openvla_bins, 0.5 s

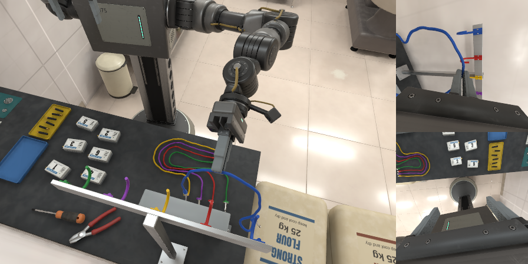R -366 -355 724, -2 55 83, -99 -12 6, 110. L 42 70 472, -27 92 -29, -38 -38 -84, 5. Base. Camera 879, 2 -55 -83

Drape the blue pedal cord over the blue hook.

128 128 128 128 128 128 255 151 169 89 120 107 137 1 128 128 128
